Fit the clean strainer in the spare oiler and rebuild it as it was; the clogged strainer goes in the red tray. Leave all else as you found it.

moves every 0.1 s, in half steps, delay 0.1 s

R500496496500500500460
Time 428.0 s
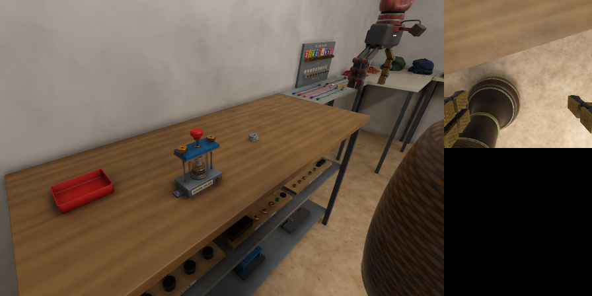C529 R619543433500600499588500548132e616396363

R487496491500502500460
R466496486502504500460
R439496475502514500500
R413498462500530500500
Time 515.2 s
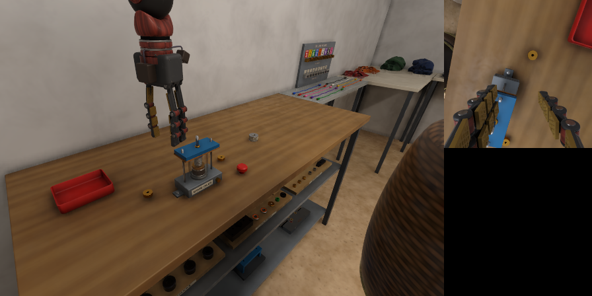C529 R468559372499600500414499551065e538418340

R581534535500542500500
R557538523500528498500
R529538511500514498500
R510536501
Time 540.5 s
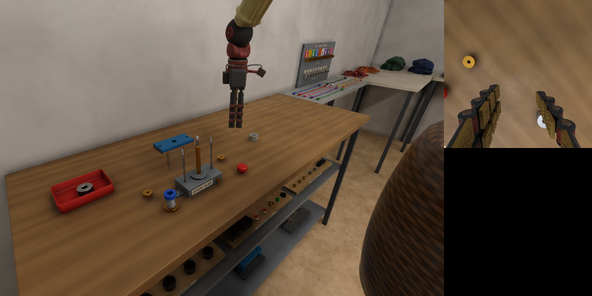C529 R513576439499600500494500600053e560433377

R581542555500490500500
R564546543
R542544527502496500500
R519532510
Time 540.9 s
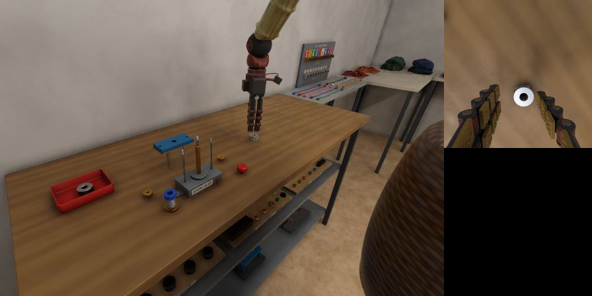C529 R530586451499600499486501599053e567440387

R506514501
R500502498
hold
hold
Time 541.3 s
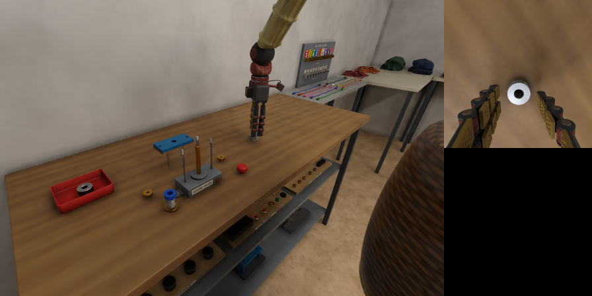C529 R532591452499600500485500599053e568444389

hold
hold
R502514500
R502528502
R502532502
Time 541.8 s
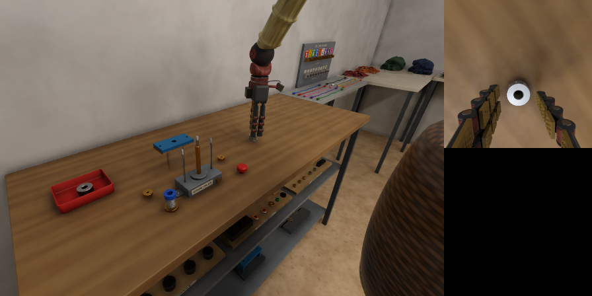C529 R532592452499600500485500599053e568445389

R502522502
hold
hold
hold
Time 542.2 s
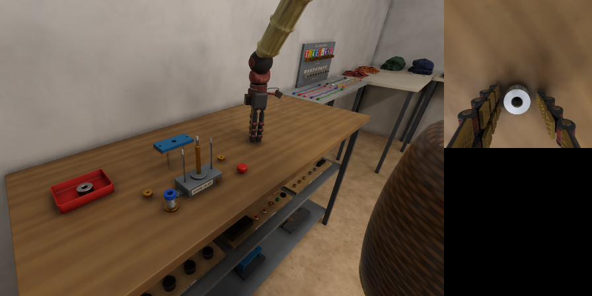C529 R532598453500600500485500599053e567449391

R502498498
hold
hold
hold
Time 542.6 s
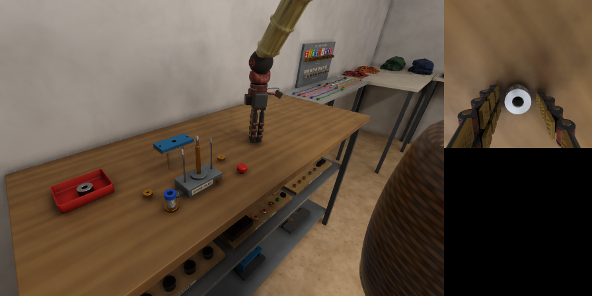C529 R532598453499600500485500599053e567449391

R502498500
hold
hold
hold
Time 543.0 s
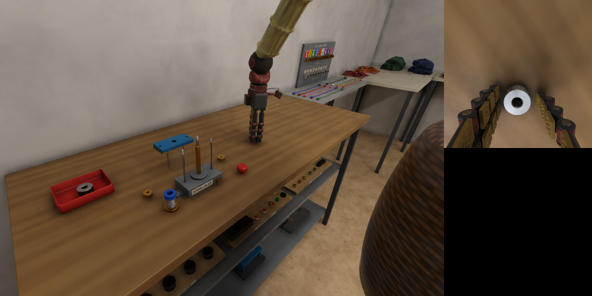C529 R532598453499600500485500599053e567449391

R504496498
R504496498500500500480
hold
hold
hold
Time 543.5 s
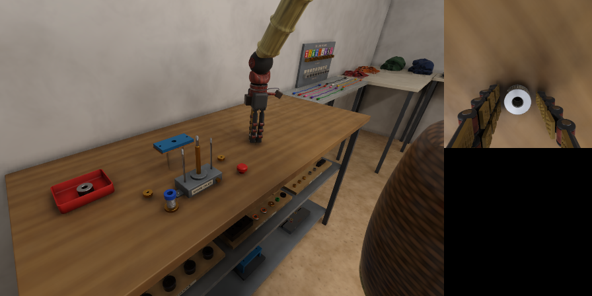C529 R532598453500600500485500599053e567449391

hold
hold
hold
hold
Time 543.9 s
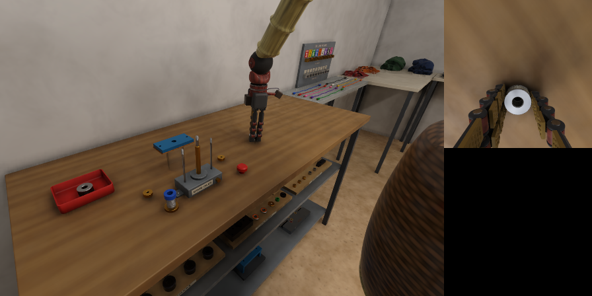C529 R532598453500600500485500599036e567449391

R504492498
R499476494
R492454485500498500500
R477436460500492500500
R462428436500484500500
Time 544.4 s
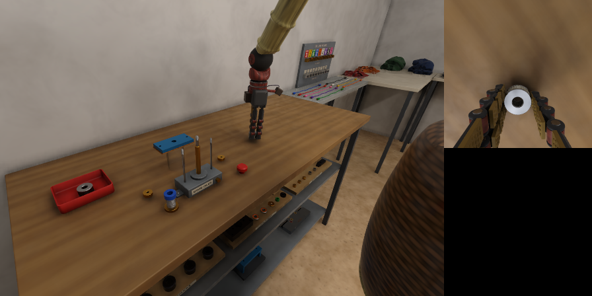C529 R531592450500600500484500599036e566442386

R450428419500480500500
R445432412500478498500
R443438410498476498500
R441440410498476500500
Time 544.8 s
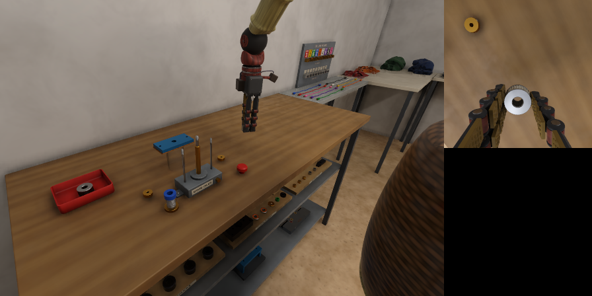C529 R521579435500600501471499596036e563431376

R441444408498476500500
R441446406498476500500
R441448406498476500500
R440450404498476500500
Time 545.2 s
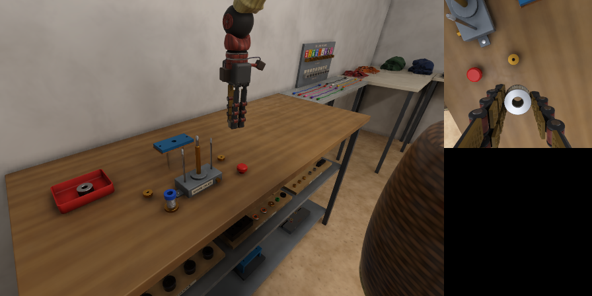C529 R508567416500600501454499589036e559421362

R438454405498476500500
R438458403498476500500
R438464405498476500500
R443474410498480500500
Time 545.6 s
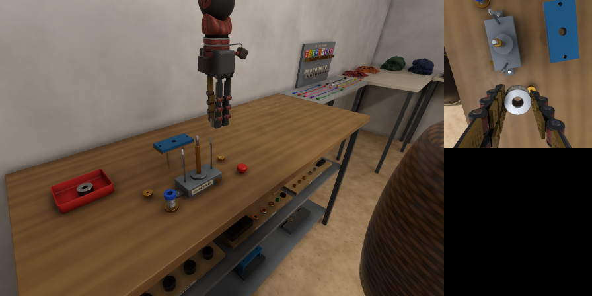C529 R494557395500600501439499579036e555414349

R456494433498488500500
R473512457498494502500
R489518479
R499510494
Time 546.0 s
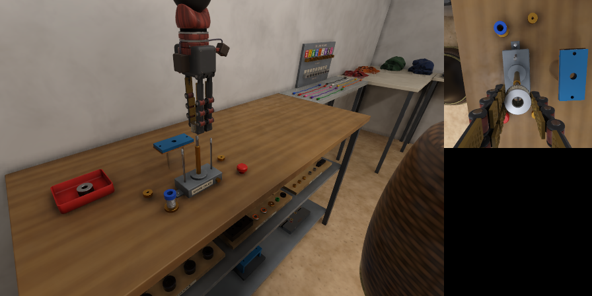C529 R484556380500600501431500573036e550413342

R504502500
hold
hold
hold
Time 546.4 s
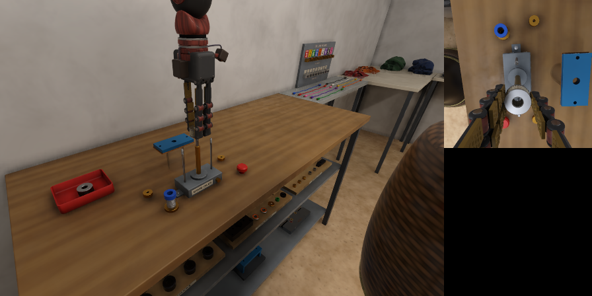C529 R483558379500600500431500573036e550414342

hold
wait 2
R504494500
hold
hold
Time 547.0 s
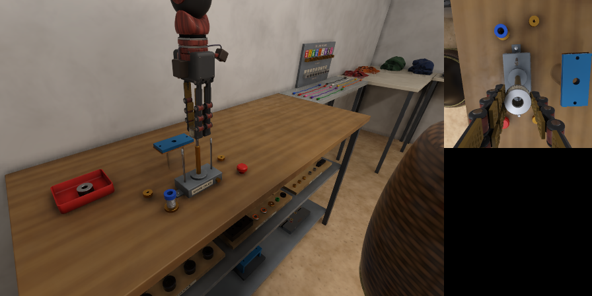C529 R483558379500600500431500573036e550414342

hold
R504498500
R504502500
R504516500
R502530500
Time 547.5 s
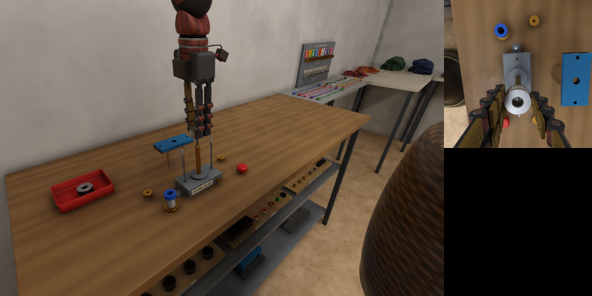C529 R483558379500600500431500573036e550414342

R502534500
R502532500
R502532500
R504538500
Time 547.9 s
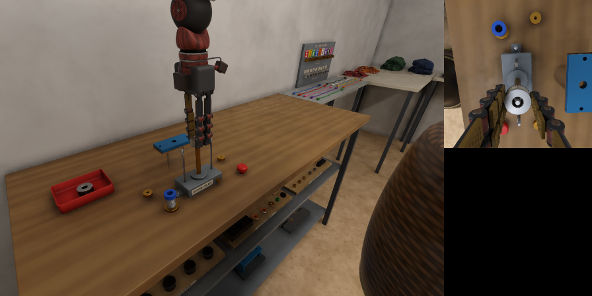C529 R483567380500600500431500573036e546420344

R504548500
R504560500
R502564500
R502558500
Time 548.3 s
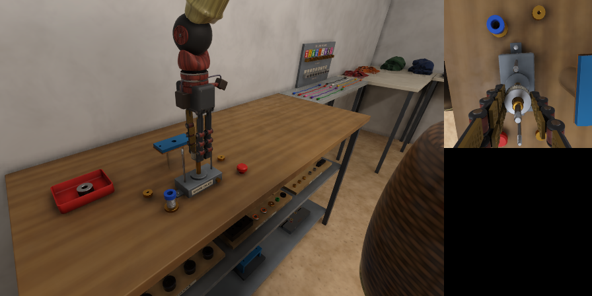C529 R483577380500600500431500573036e542426347

R504544500
R502530500
R502514500
hold
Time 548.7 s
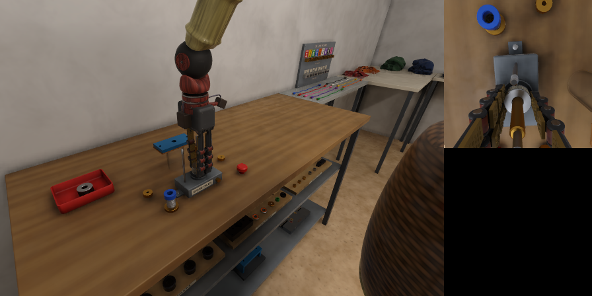C529 R483588380500600500431500573036e538433349

hold
R502498500500500500513
hold
hold
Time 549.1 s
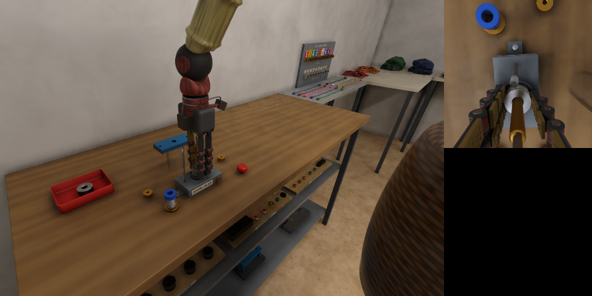C529 R483589380500600500431500573036e538434349

hold
hold
R504496498
hold
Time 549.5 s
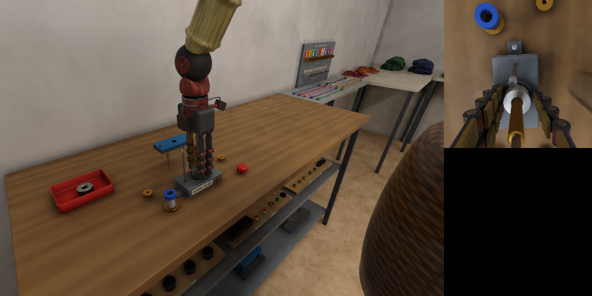C529 R483589380500600500431500573049e538434349

hold
R504488500
R504476500
R502458500
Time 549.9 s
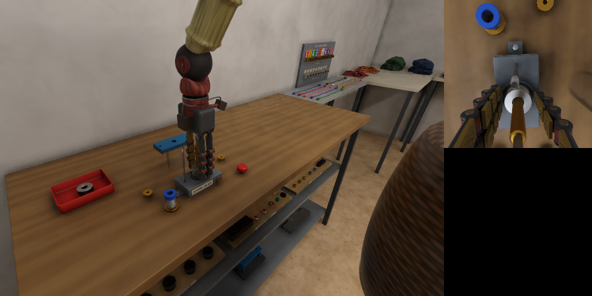C529 R483588380500600500431500573049e539432349

R502440498
R499420492
R496400482
R484400468
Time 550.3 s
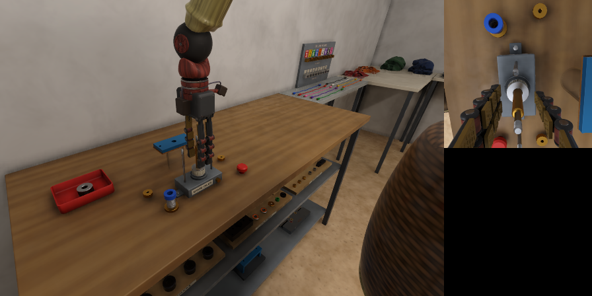C529 R483577379500600500431499573049e542425346

R472422447
R461462430
R455500423
R457540427
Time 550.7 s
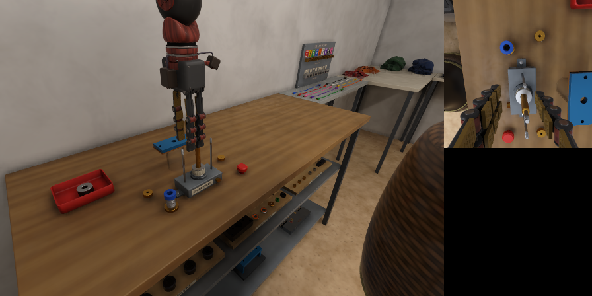C529 R477561369500600501431499573049e545416337

R464574438
R478588454
R489580475
R499558492
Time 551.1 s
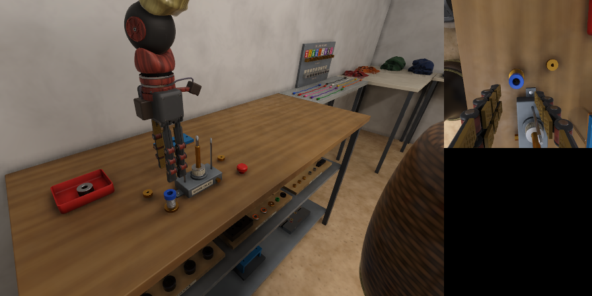C529 R469575355501600500431500573049e535426333

R504532498
R504510500
R504500500
hold
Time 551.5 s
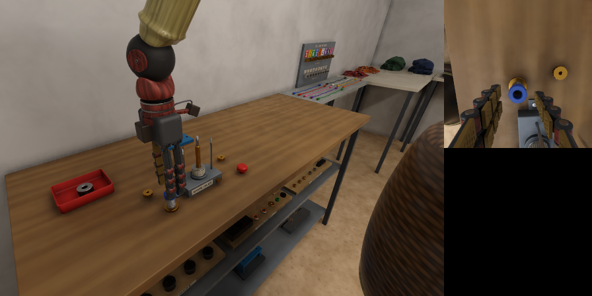C529 R468584354500600500431500573049e531431333

hold
hold
R502516500
R504538498
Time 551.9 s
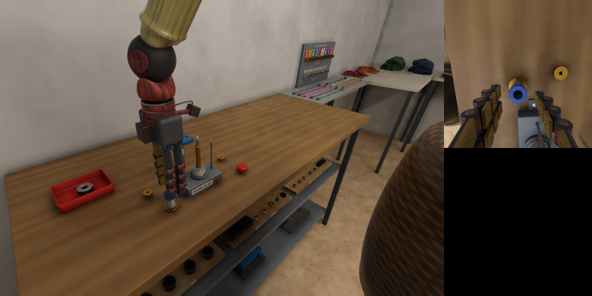C529 R468584354500600500431500573049e531432333

R504550498
R500548500
R502540500
R504528500
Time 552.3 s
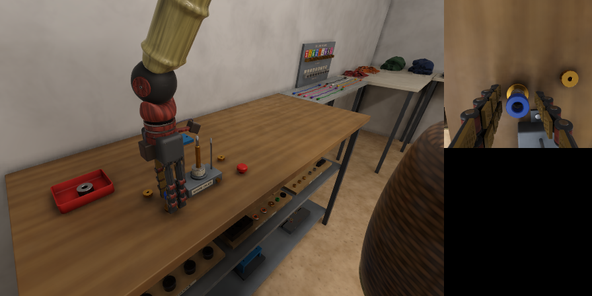C529 R468596354500600500431500573049e528439335

R504510500
hold
hold
hold
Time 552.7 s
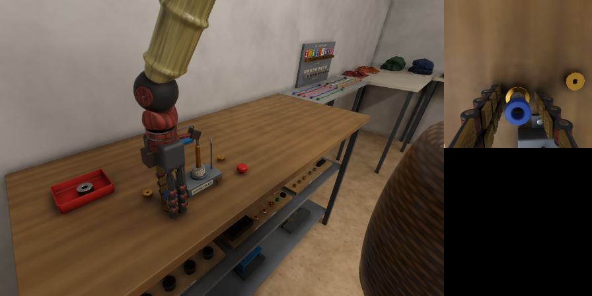C529 R468598354500600500431500573049e526442335

R502498498
R502498498500500500477
R502496498
hold
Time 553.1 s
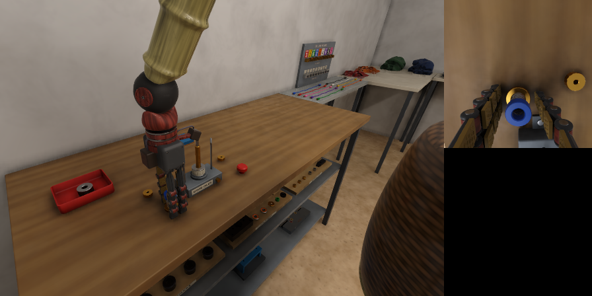C529 R468599354500600500431500573049e526442335

hold
hold
hold
hold
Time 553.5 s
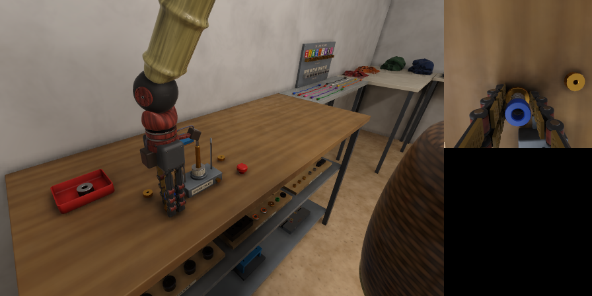C529 R468598354500600500431500573034e526442335

hold
R502494500
R502486500
R504476500
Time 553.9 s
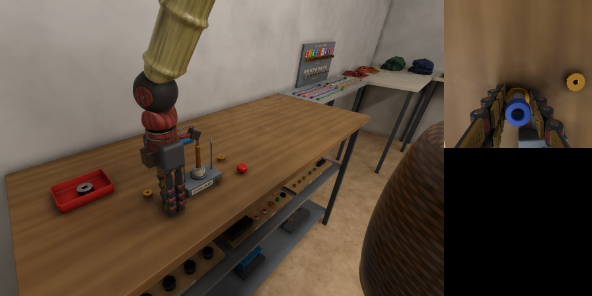C529 R468598354500600500431500573034e526442335

R504464500
R504454500
R502438500
R504426502
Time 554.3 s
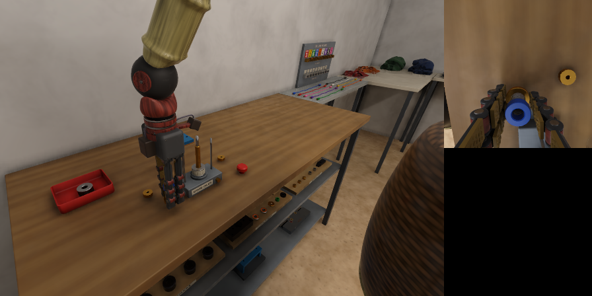C529 R468590354500600500431500573034e529437334

R507418507
R510418513
R517422520
R519426526
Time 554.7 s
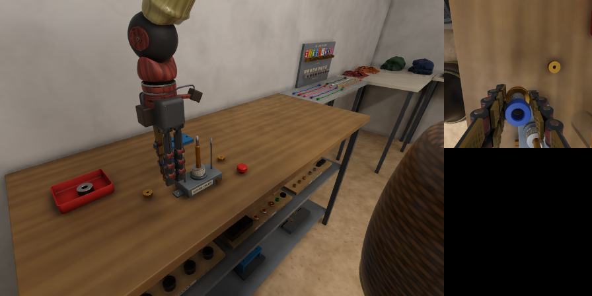C529 R470574356499600500431499573034e535426333

R522430534
R527434541
R534446550
R537458556
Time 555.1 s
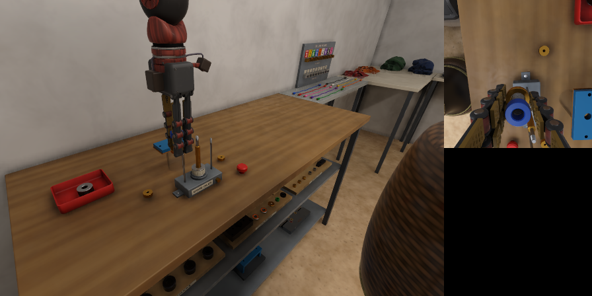C529 R475560364500600500431500573034e543416335

R537472558
R535486554
R527498543
R520506530
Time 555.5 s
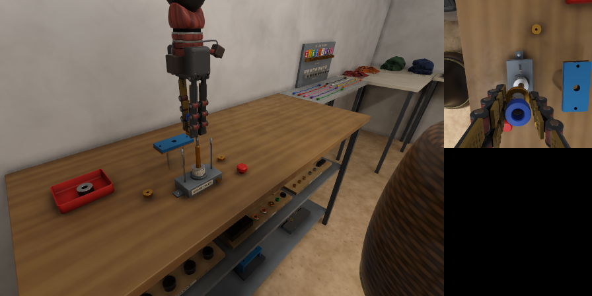C529 R482556376500600499431500573034e549413340

R512510513
R504508502
hold
R504498500
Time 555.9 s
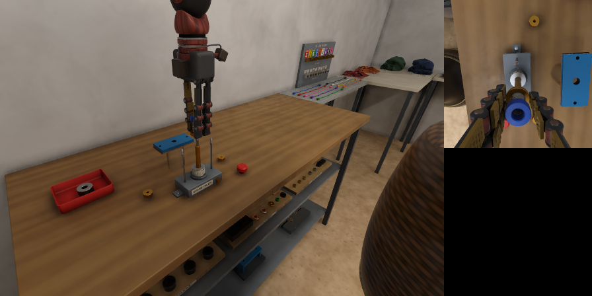C529 R483558379500600500431500573034e549414342

hold
hold
R504498498
R502502498
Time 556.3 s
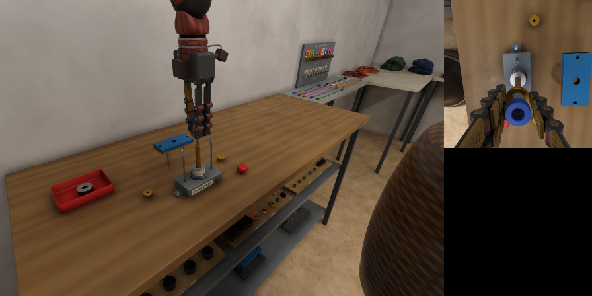C529 R483558379500600500431500573034e549414342

R502514498
R502526500
R504530500
R504524500
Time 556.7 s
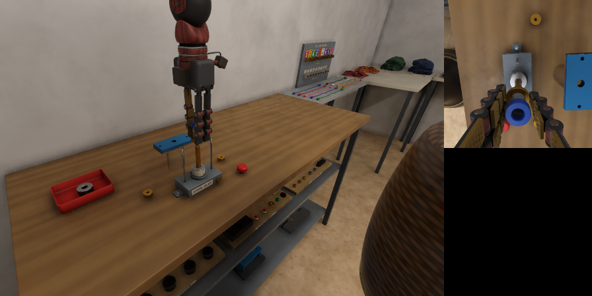C529 R483563379500600500431500573034e548416343

R504516498
R502508500
R502506500
R504508500
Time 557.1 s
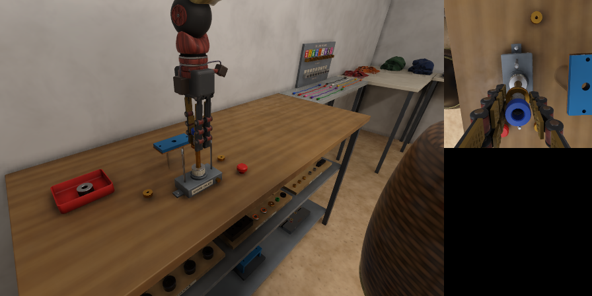C529 R483567379500600500431500573034e546419344

R504510500
R504512500
R504518498
R504528498
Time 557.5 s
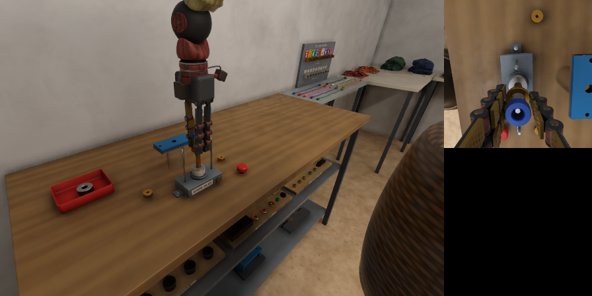C529 R483570379500600500431500573034e545421345

R504542500
R504550500
R504544500
R504530500
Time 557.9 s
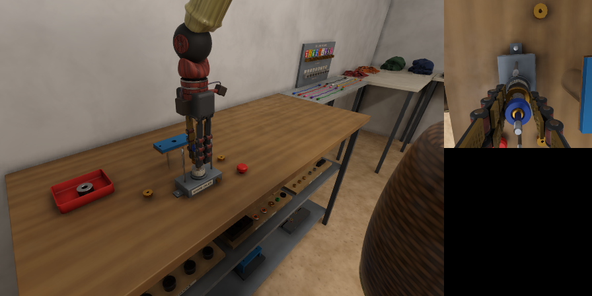C529 R483581379500600500431500573034e541427347

R504512500
hold
hold
R504498500500500500512
